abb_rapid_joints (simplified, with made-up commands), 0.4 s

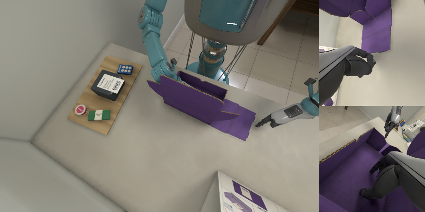R joints 49 11 -52 73 68 -73 -47, 463 8 17, -10 0 -100, 2 100 0, 33, tips 16 13 124, 16 77 125, 6 44 74. L joints 32 75 -50 109 67 -42 -21, 426 377 34, 5 26 -97, -65 74 16, 0, tips 33 -78 94, 28 -106 124, 5 -40 64. Torso joints 302. Base. Camera 753 84 657, -28 -26 -93, -48 87 -10
T_ROB_R: MoveAbsJ [49.4,10.9,-51.8,73.2,68.3,-72.5,-47.1], v10, fine, tool0;
T_ROB_R: g_MoveTo 32.6;
T_ROB_R: Set_thumb [16.0,12.8,124.0];
T_ROB_R: Set_index [16.2,77.3,124.9];
T_ROB_R: Set_middle [6.1,43.5,74.0];
T_ROB_L: MoveAbsJ [31.7,75.2,-50.0,108.6,66.7,-41.9,-21.5], v10, fine, tool0;
T_ROB_L: g_MoveTo 0.0;
T_ROB_L: Set_thumb [32.7,-77.9,94.5];
T_ROB_L: Set_index [28.5,-105.9,124.1];
T_ROB_L: Set_middle [5.3,-40.0,63.7];
Set_torso [302.3];
Set_base [0.0,0.0,0.0];

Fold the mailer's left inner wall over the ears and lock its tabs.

T_ROB_R: MoveAbsJ [53.2,5.9,-50.7,58.3,73.5,-76.9,-51.7], v150, fine, tool0;
T_ROB_R: g_MoveTo 35.0;
T_ROB_R: Set_thumb [15.0,13.8,125.0];
T_ROB_R: Set_index [14.1,83.5,126.0];
T_ROB_R: Set_middle [6.2,43.6,73.7];
T_ROB_L: MoveAbsJ [32.0,75.0,-49.9,108.4,66.9,-42.3,-21.6], v10, fine, tool0;
T_ROB_L: Set_thumb [32.9,-78.6,94.8];
T_ROB_L: Set_index [28.4,-109.6,121.5];
T_ROB_L: Set_middle [5.2,-40.1,63.6];
Set_base [-0.1,0.1,0.0];
